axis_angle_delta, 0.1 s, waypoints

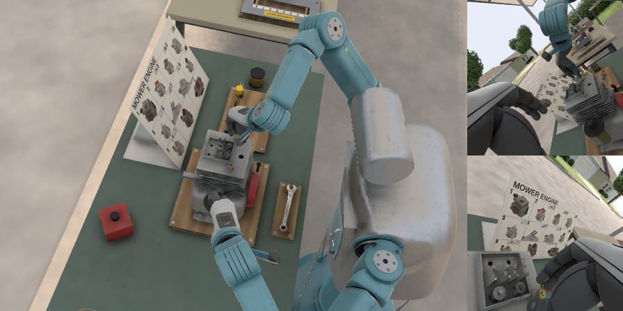R 480 -105 1043, 0 0 -100, 60 -80 1, 22, tips 15 28 124, 21 66 125, 4 66 125. L 479 211 1127, 13 -32 -94, -35 87 -34, 82, tips 15 2 125, 21 -96 126, 4 -96 125. Base. Camera 459 779 2169, 1 -59 -81, -99 -14 9

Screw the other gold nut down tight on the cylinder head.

right position: 0.0 0.3 0.2; rotation: 0.01 0.00 1.00 8.8; thumb: 0.0 0.0 0.0; index: 0.0 0.0 0.0; middle: 0.0 0.0 0.0
left position: 0.0 -0.1 0.0; rotation: 0.15 0.66 -0.73 0.3; thumb: 0.0 0.0 0.0; index: 0.0 0.0 0.0; middle: 0.0 -0.1 0.0
base: 0.0 0.0 0.0
